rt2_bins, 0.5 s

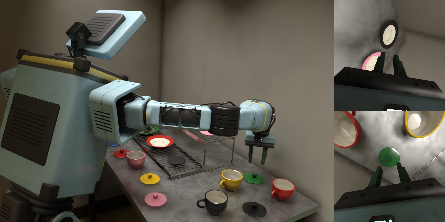R 462 -622 94, 0 -1 -100, -35 94 0, 40. L 717 226 130, 78 -4 -62, 62 -3 78, 23. Base. Camera -662 -858 666, 81 49 -32, 53 -85 3

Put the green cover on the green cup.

0 128 128 128 128 128 128 162 143 142 126 127 129 136 201 128 128 128
